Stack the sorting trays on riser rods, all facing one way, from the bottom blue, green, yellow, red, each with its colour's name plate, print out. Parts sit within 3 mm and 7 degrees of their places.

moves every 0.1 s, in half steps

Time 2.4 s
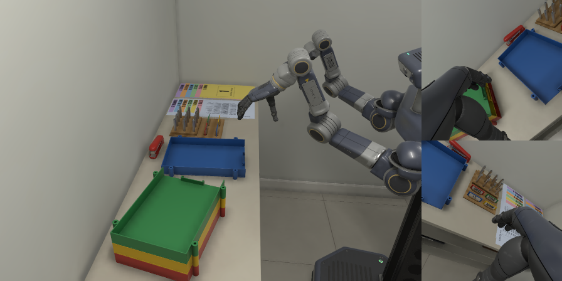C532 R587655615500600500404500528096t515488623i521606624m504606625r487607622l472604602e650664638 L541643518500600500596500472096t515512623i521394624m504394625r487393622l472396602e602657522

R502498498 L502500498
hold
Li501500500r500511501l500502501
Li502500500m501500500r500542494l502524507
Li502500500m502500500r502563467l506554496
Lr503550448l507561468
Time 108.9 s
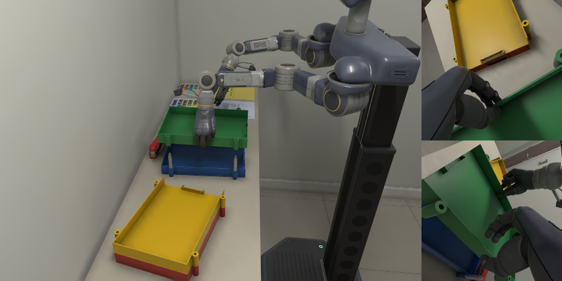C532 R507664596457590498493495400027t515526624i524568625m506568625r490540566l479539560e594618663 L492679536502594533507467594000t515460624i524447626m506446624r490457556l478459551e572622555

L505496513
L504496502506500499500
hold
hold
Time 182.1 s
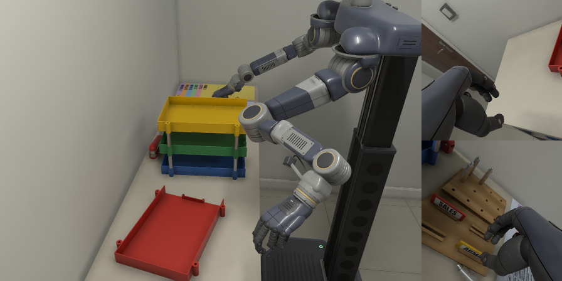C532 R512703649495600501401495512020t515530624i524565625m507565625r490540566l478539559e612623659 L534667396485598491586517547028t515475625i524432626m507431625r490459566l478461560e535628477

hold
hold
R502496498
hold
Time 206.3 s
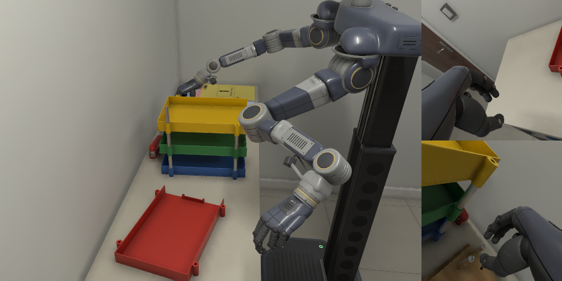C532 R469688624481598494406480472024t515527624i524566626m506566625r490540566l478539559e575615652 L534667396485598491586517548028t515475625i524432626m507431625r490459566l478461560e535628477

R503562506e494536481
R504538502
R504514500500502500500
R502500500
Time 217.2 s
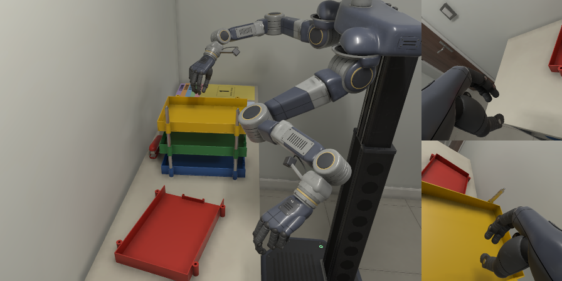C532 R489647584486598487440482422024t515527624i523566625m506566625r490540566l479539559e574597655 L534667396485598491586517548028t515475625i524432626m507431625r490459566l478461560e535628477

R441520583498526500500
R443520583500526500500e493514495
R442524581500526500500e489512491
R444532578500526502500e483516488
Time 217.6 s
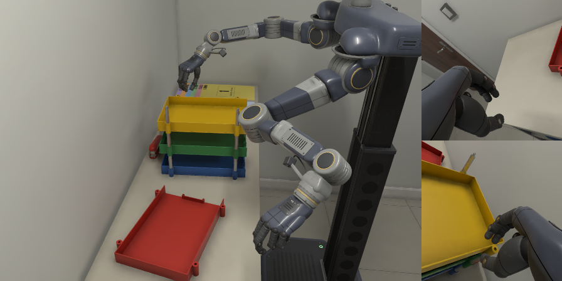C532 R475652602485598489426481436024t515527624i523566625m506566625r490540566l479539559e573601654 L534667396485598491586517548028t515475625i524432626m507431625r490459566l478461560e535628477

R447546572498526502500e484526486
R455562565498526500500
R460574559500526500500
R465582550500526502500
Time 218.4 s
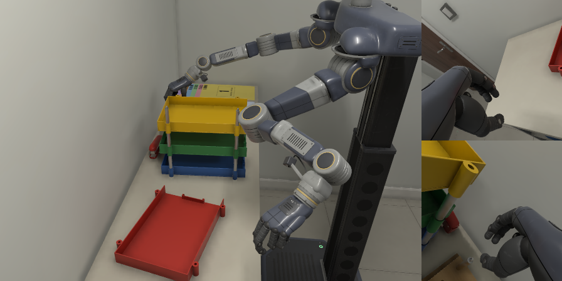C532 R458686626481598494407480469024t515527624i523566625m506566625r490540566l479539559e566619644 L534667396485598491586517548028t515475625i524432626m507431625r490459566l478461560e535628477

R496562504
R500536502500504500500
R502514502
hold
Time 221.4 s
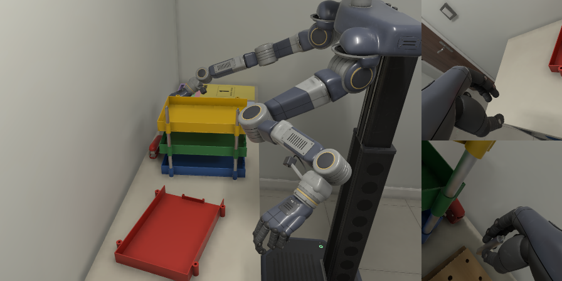C532 R458695626480598494407479469006t515535624i524557625m506556625r490540561l479540555e565627638 L534667396485598491586517548028t515475625i524432626m507431625r490459566l478461560e535628477

R505394493500478498500e498444534
R505390487500478498500t500507498r500501498l500500498
R508392481500478498500r500501498l500501498
R511394471500478498500t500508497i499496498
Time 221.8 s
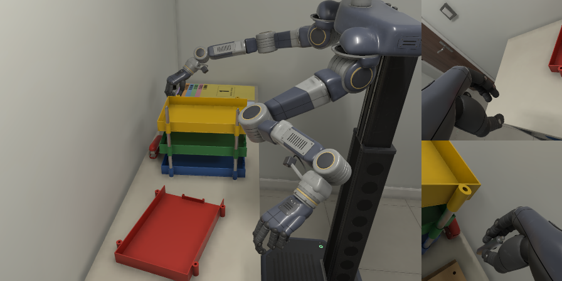C532 R459672623483598491414481453006t515535624i524557625m506556625r490541558l479540552e565615645 L534667396485598491586517548028t515475625i524432626m507431625r490459566l478461560e535628477

R514396462502478498500t501509497i499495498m500497499r499501498l500501499e496444515
R516400458502476498500l500501499e493444509
R517404456500476498500t501508498e488448503
R520416444500478498500t501507499i499496499r500501499
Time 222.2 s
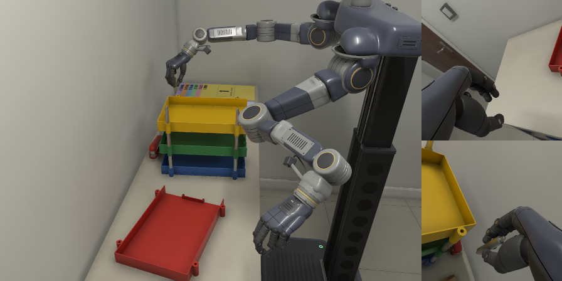C532 R462650613486598490423482439006t515535624i524557625m506556625r490542556l478541551e565603648 L534667396485598491586517548028t515475625i524432626m507431625r490459566l478461560e535628477

R523438433500478498500t500506499
R520476444500484500500t500505498m500498499r500501500
R512504462500492500500l500500501
R508510483500496500500r500500501
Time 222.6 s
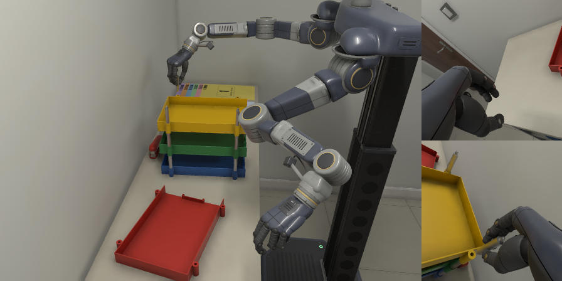C532 R465646603487599489429483432006t515534624i523557625m506555625r490543556l478542551e563600648 L534667396485598491586517548028t515475625i524432626m507431625r490459566l478461560e535628477

hold
hold
hold
R502508498500500498500
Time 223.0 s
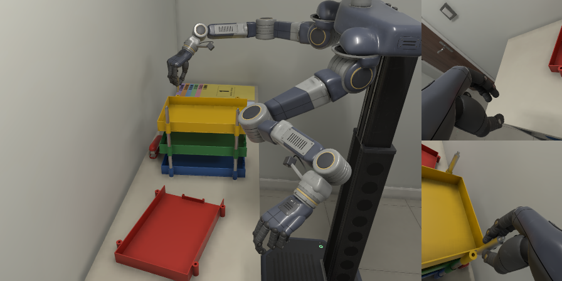C532 R465647602487599489429483431006t515534624i523557625m506555625r490542557l478542552e563600648 L534667396485598491586517548028t515475625i524432626m507431625r490459566l478461560e535628477

R500518498502500498500
R500520498
R502518500
R504518500
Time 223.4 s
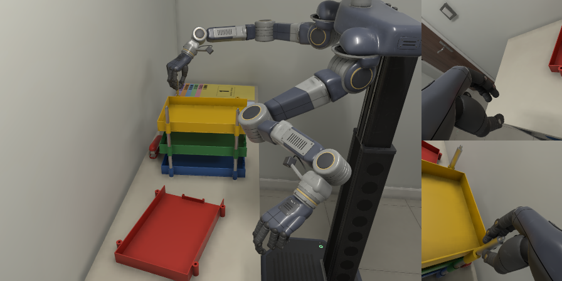C532 R465651602489599489429484431006t515534624i523557625m506555625r490542557l478542552e563602647 L534667396485598491586517548028t515475625i524432626m507431625r490459566l478461560e535628477

R504518502
R504510502
hold
R502502500
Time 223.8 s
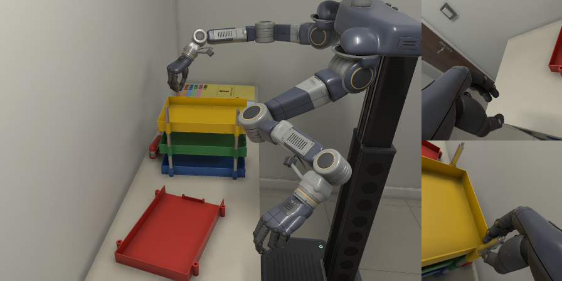C532 R465653602488599490429484431006t515534624i523557625m506555625r490542557l478542552e563604646 L534667396485598491586517548028t515475625i524432626m507431625r490459566l478461560e535628477

Re496494496
Rt501507499
Rt501507498
Rt501506499
R502500502t500502500i500499500m500499500
R502498502t500499500i500501500m500501500
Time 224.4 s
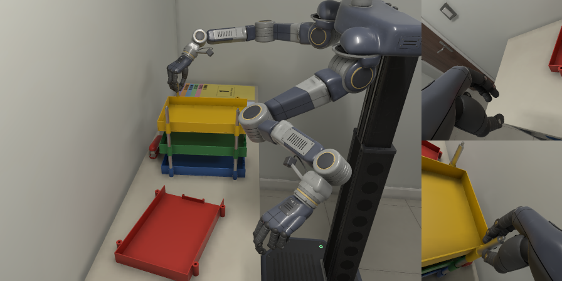C532 R465653602488599489429484431007t515534624i524557626m506556625r490542557l478542552e562603646 L534667396485598491586517548028t515475625i524432626m507431625r490459566l478461560e535628477

Rt500497500i500502500m500502500
R502496500t500496500i500503500m500503500
R504490500t500495500i500504500m500504500
R504480500t500497500i500505500m500506500r500498502l500500501
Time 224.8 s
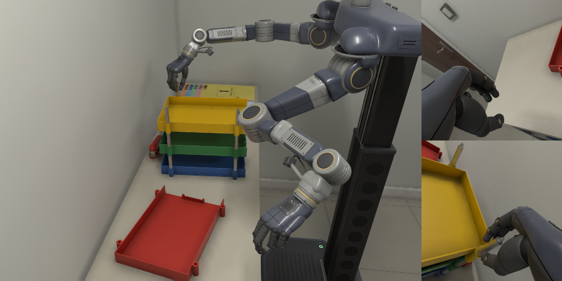C532 R465652602488599490429484431015t514530624i524561625m506560625r490542557l478542552e563602646 L534667396485598491586517548028t515475625i524432626m507431625r490459566l478461560e535628477

R504468500t500489500i500512500m500513500r500499504l501497503
R502458500i500512500m500513500l501498504
R502448500i500509500m500510500r500500502l500499502
R504440504500502500500r500500502l500500502e498466502
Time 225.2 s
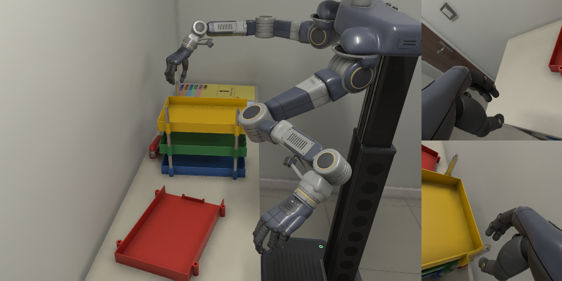C532 R465642602488599490429484431038t514520624i524573626m506574625r490541561l478539555e562598647 L534667396485598491586517548028t515475625i524432626m507431625r490459566l478461560e535628477

R520442522502506502500r500500502e520458520
R541452546506514501500r500500502l501500502e542462536
R558474568508520503500r500500502e567472547
R567492581509522505500t501500500r500500502l500500502e582480550
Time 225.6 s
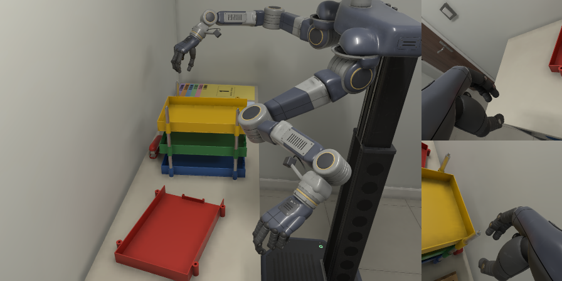C532 R474634614485599496422486439040t514519624i524574626m506575625r490541564l479539558e572590655 L534667396485598492586517548028t515475625i524432626m507431625r490459566l478461560e535628477

R571506585511524505500r500500502l500500502e585480543
R569512583510526503500e586480535
R567514581510526501500r500499501e579480526
R567512581510524501500r500499501e579480520
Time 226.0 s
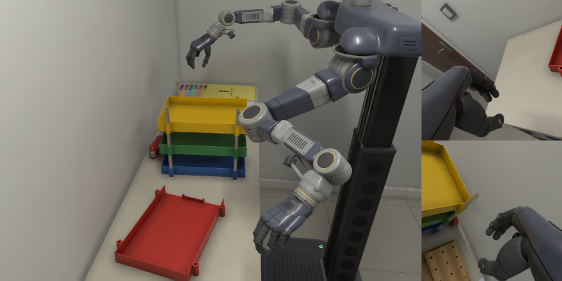C532 R489637632483598507412488454040t515519624i524574626m506575625r490541566l478539559e592586663 L534667396485598491586517548028t515475625i524432626m507431625r490459566l478461560e535628477

R567512581512524501500e578476514
R565512578510524501500e573478508
R553510561508518501500e557486504
R537506542506512499500e532490501
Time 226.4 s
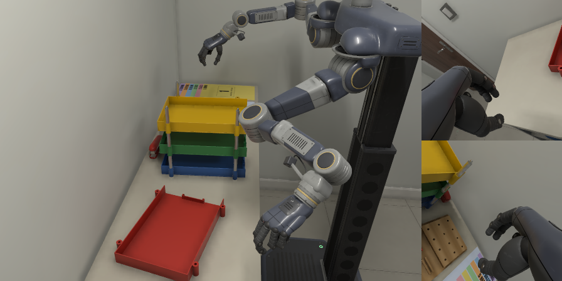C532 R501639648484597516406490467040t515519624i524574626m506575625r490540566l478539559e608581665 L534667396485598491586517548028t515475625i524432626m507431625r490459566l478461560e535628477

R518502520504506500500
hold
hold
hold
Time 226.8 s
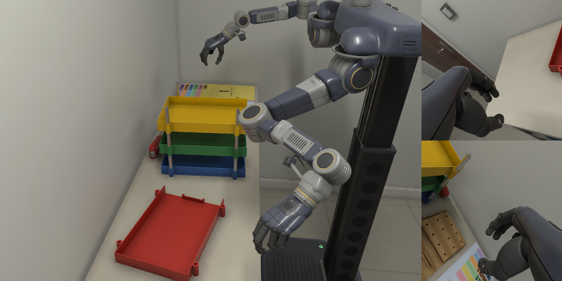C532 R502639649484597517405490469040t515519624i524574626m506575625r490540566l478539559e610581665 L534667396485598491586517548028t515475625i524432626m507431625r490459566l478461560e535628477

hold
Rt500497501i500505501m500496498
Rt500487502i497515502m499481487
Rt500477501i496525500m499473471
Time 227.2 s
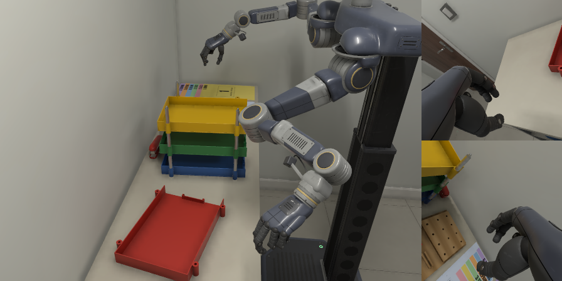C532 R502639650484597517405490469044t515515625i523581627m506567621r490540566l478539559e610581665 L534667396485598491586517548028t515475625i524432626m507431625r490459566l478461560e535628477

R502500500t500474498i495525497m500476457
Rt500481497i494516496m501488468
Rm501499483
Rm501500492
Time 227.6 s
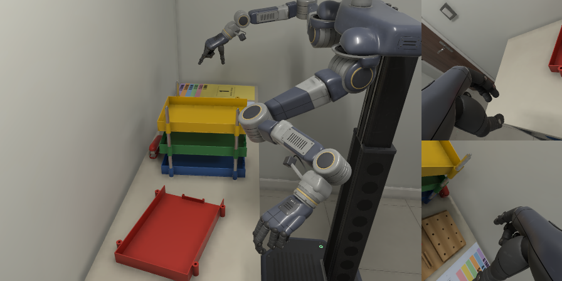C532 R502640650485597517405491469071t515488623i516606624m506544578r490540566l478539559e610581665 L534667396485598491586517548028t515475625i524432626m507431625r490459566l478461560e535628477

hold
Rt500503501i500498501
R508510503502506500500t500513502i500485502
R517528508506514497500t500516501i500483501
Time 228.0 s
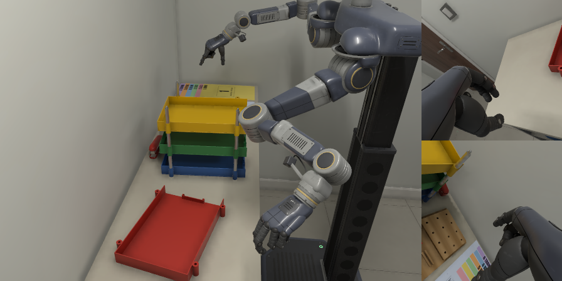C532 R503641650486597519404491472059t515496625i515596626m507544574r490540566l478539559e610580665 L534667396485598491586517548028t515475625i524432626m507431625r490459566l478461560e535628477

R526548513510522497500i500487500
R534566518513528495500t500509500i500489500
R538574520513532495500t500513500i500487500
R539576522514534497500t500514500i500487500
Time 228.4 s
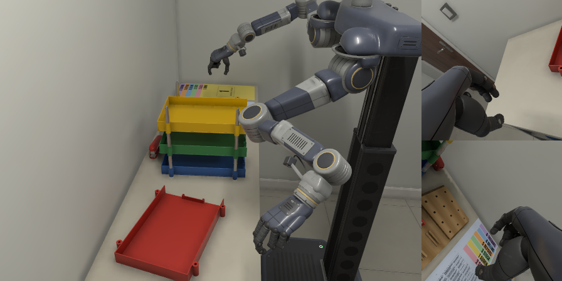C532 R510656655495595530400497492035t515511625i515579625m507544574r490540566l478539559e610579665 L534667396485598491586517548028t515475625i524432626m507431625r490459566l478461560e535628477

R539576522516534496500i500488500
R539574524516534496500t500509500i500488500
R537574524516534496500t500509500i500495500e486570501 Le500500502
R537576522515534494500t500509500i500495500e479568496
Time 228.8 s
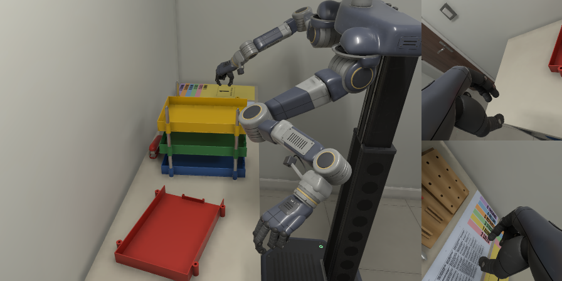C532 R519673661507591540402500518017t515524625i515568625m507544574r490540566l478539559e609594666 L534667396485598491586517548028t515475625i524432626m507431625r490459566l478461560e535628477

R532574517515534494500t500502499i500495499r500500499e473566493
R527570511516532496500t500502500i500498500r499500500e466566488
R520564500512524497500t500503499i500497499r500500499e466558486
R513560491506512497500t501508499i501494499m500500498r500500498l501500498e474548487
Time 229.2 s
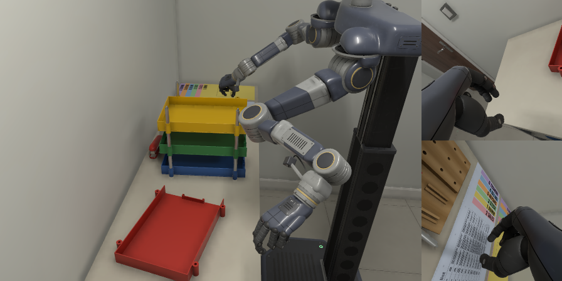C532 R524688662519587546407500538011t515528624i516564625m507544574r490540565l478539559e603608664 L534667396485598491586517548028t515475625i524432626m507431625r490459566l478461560e535628477

R504554483t500501500i500499500m499500500r501500500l501500500e478540486
R499550476500502500500t500503499i500497499m500500499r500501500l501500500e480538486
R495548470t500498501i499504501m500500502r500500501l500500501e476538484
R495548470t500498501i499504501m500500501e474536483
